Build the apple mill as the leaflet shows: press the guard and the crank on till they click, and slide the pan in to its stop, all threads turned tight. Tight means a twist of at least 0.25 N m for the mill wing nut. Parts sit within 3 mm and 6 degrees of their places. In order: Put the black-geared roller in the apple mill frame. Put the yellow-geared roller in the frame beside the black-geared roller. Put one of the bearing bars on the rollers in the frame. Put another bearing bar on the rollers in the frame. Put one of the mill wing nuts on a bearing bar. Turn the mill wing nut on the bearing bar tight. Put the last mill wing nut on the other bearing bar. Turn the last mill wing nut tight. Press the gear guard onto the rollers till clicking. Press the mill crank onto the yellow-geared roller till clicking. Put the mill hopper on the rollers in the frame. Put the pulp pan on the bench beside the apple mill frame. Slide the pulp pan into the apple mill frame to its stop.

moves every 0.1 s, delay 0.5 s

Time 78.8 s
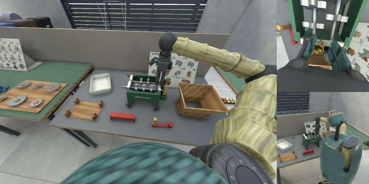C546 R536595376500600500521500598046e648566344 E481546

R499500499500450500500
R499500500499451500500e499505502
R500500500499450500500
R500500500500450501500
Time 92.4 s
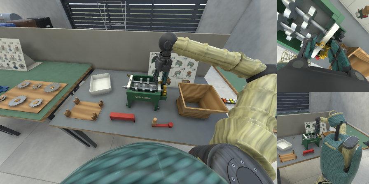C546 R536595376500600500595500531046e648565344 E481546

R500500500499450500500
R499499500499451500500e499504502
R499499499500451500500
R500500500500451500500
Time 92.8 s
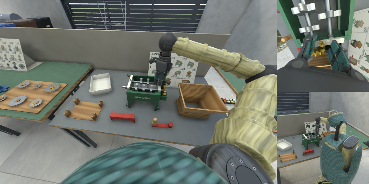C546 R536595375500600500548500588046e648566344 E481546

R500499500500451500500e501502500
R499500499500450500500
R499500499500450500500e500505501
R500500500500450500500
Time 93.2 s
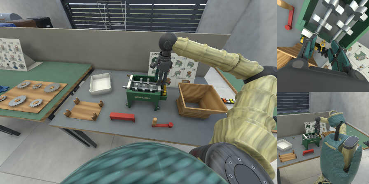C546 R536595375500600500474500597046e648567345 E481546

R500500500499450500500
R499499500499451501500e499503501
R499499500500450501500
R499500500500451500500
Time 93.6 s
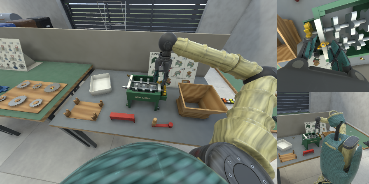C546 R536595375500600500415500553046e648568345 E481546

R499500499500451500500e500503501
R499500499500450500500
R500500500500450500500e499503501
R500500500500462500460
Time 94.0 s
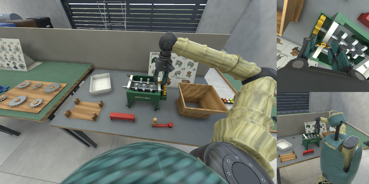C546 R536595375500600500402500480046e648570345 E481546

R499500500500481500460
R499499500500506500460
R500499499500531500468e499500500
R501499500500546500500
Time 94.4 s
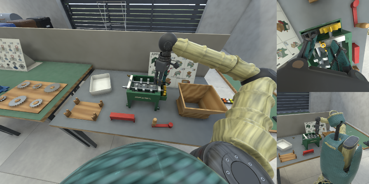C546 R536595375500600500443500418046e647571345 E481546

R501499500500551500500
R500499500500552499500e501499500
R500499500500552499500
R500499501500552499500
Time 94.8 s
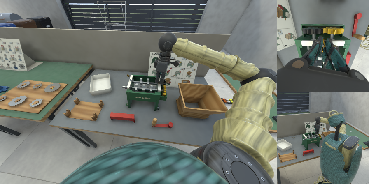C546 R536595375500600500454500411010e647571346 E481546

R501499500501552499500e501498499
R501499500501552499500
R501499500500551499500
R501499501500552499500e500497500
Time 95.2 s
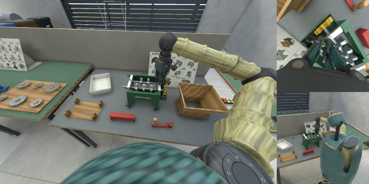C546 R536595375500600500406500466010e648570345 E481546

R500499501500552499500
R500499501500551499500
R501499500500551499500e499498500
R501499500500551499500
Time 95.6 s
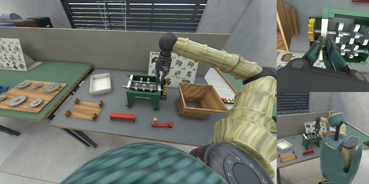C546 R536595375500600500409500542010e648569345 E481546

R501499500500552499500
R501499500500551499500e498499501
R500499501500552499500
R500499501500552499500
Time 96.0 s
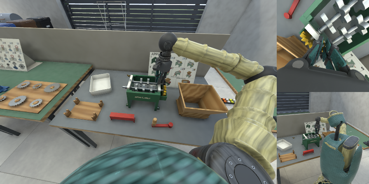C546 R536595375500600500463500593010e648567345 E481546

R501499501500551499500e499497500
R501499500500551499500
R501499500500546499500
R501499500500537499500
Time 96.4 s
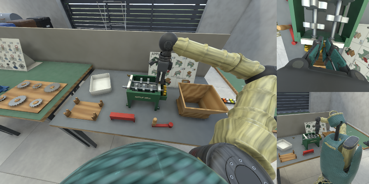C546 R536595375499600500539500592010e649567344 E481546

R500499501500531499500e498500502
R500499501500529499500
R500499501500529499500
R501499501500529499500
